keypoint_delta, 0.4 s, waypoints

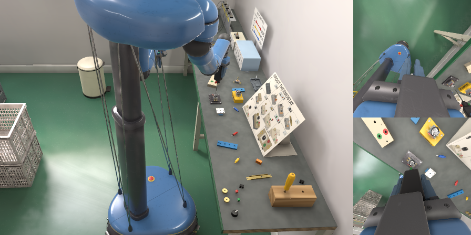R 299 1041 1594, 0 100 0, 79 0 -62, 46. L -79 1061 1690, 0 100 0, 94 0 33, 13. Base. Camera 1246, 3 66 75, 100 -4 0

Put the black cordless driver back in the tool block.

R499481501509500493493500505 L500500499 B500500500
